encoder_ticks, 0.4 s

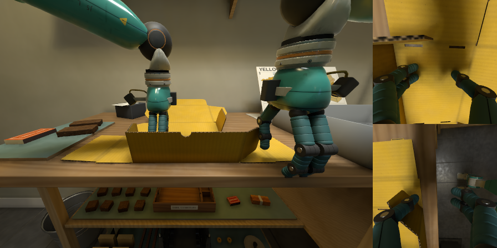R joints 88 65 -63 127 84 -93 -99, 400 -172 48, 6 -6 -100, -100 -1 -6, 63, tips 0 -41 146, 12 39 146, -12 39 146. L joints 116 46 -99 94 -83 67 71, 517 66 23, 8 0 -100, 100 -1 8, 64, tips 0 41 146, 12 -40 147, -12 -40 147. Torso joints 429. Base. Head 0 17. Camera 195 0 169, 96 0 -29, 0 -100 0
3052,2793,1329,3496,3005,984,918,63,0,-41,146,12,39,146,-12,39,146,3370,2566,924,3122,1102,2815,2857,64,0,41,146,12,-40,147,-12,-40,147,429,0,0,2048,2047,2244

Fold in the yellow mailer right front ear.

3057,2722,1334,3483,2922,1029,968,64,0,-42,145,12,40,147,-12,40,146,3366,2565,915,3133,1080,2801,2875,68,0,40,145,12,-43,148,-12,-45,147,429,0,0,2048,2047,2244
